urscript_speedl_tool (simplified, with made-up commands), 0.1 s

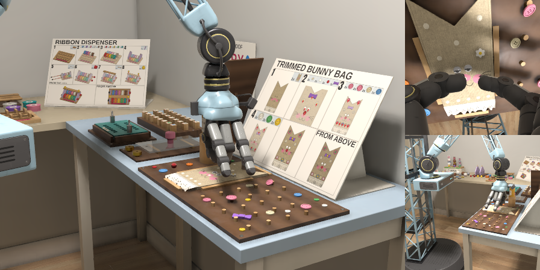R 39 385 1199, 3 100 -6, 32 -7 -94, 16, tips 0 -21 158, 30 119 162, 0 18 160, -30 124 157. Base. Camera 426, 0 26 97, 100 0 0

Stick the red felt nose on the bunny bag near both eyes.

speedl(in_tool([-0.163, -0.119, -0.006, 0.11, -0.03, 1.17]), a=5)
rq_move(229)
set_thumb([0.000, 0.000, 0.000])
set_index([0.000, 0.000, 0.000])
set_middle([0.000, 0.000, 0.000])
set_ring([0.000, 0.000, 0.000])
set_base([0.000, 0.000, 0.00])
